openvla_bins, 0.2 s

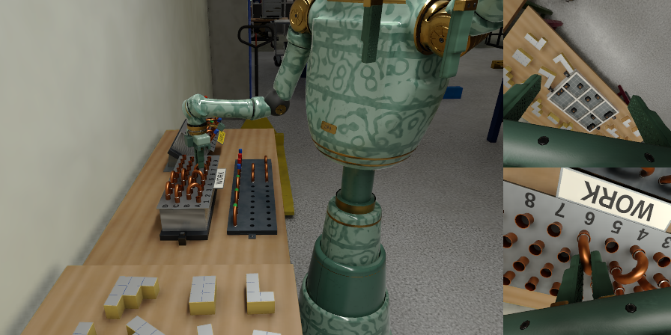R -186 -14 1374, 0 90 44, 49 38 -79, 12. L 199 -139 494, 1 90 43, 54 35 -76, 110. Base. Camera 727, -2 -90 -43

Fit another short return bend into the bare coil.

127 122 125 128 128 128 0 128 128 128 128 128 128 255 128 128 128
